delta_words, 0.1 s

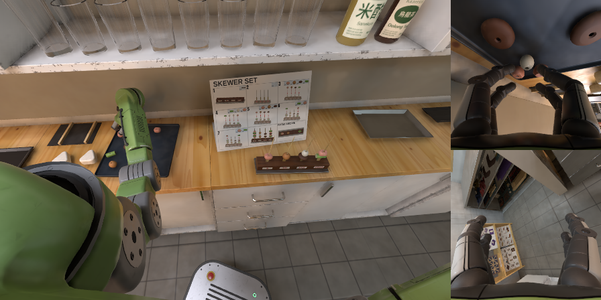R 641 562 -109, 43 66 -62, -70 68 24, 126, tips 18 -74 147, 18 74 147, -18 74 147, -18 -74 147. L -468 620 616, -51 82 27, -47 0 -88, 35, tips 18 26 147, 18 -26 147, -18 -26 147, -18 26 147. Base. Head 19 52. Camera 663, 0 79 61, 100 0 0

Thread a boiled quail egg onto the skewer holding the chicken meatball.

R right 0 tipaway 0t500500500i500500500m500500500r500500500 L down 12 near 1 tipaway 0 close 15t500494500i500506500m500505500r500495500 B500500500 E500500
